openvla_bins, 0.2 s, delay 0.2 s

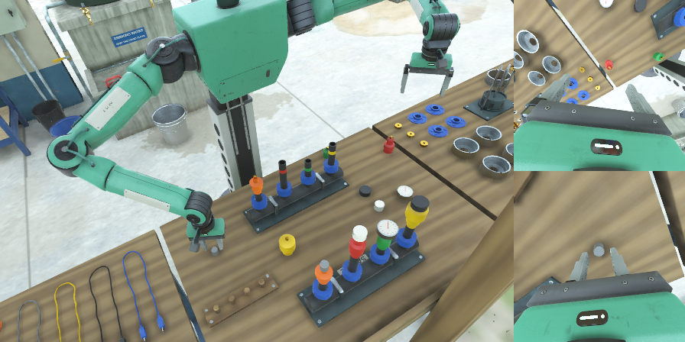R -145 247 1091, 11 69 72, -99 9 6, 42. L 543 -265 1092, 11 69 72, -95 -15 29, 108. Base. Camera 983, -11 -68 -72

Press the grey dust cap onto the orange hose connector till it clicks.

130 136 135 128 128 128 98 128 128 128 128 128 128 251 128 128 128
